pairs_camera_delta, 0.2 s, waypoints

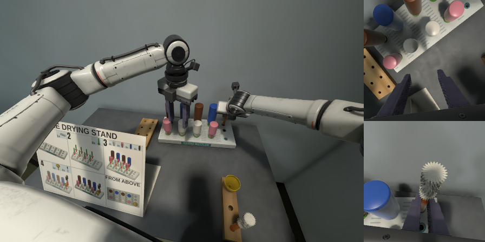R 236 -33 690, 15 12 98, 97 16 -17, 13. L -15 1 518, 0 72 69, 82 40 -42, 58. Base. Head 20 44. Camera 559, 0 -72 -70

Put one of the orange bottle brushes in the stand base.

R: position x=+1 y=+0 z=+1 grip=-13 | L: position x=+0 y=+0 z=+0 | base forward=+0 left=+0 turn_left=+0.0 | head pan=-0.1 tilt=+0.0
